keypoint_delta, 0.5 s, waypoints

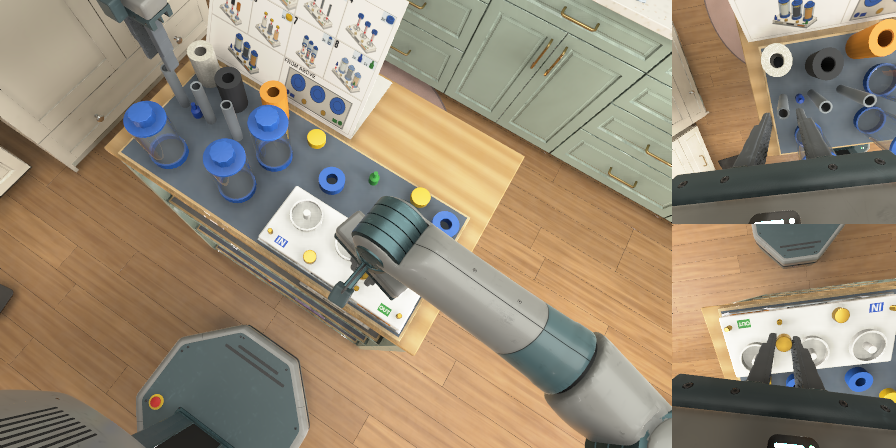R 87 688 129, 1 100 1, -66 0 75, 25. L -304 623 531, 0 100 0, 83 0 -55, 40. Base. Camera 785, 5 95 30, 100 -5 0

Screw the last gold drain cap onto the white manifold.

R492504477485501520513501478 L500500500 B500500500
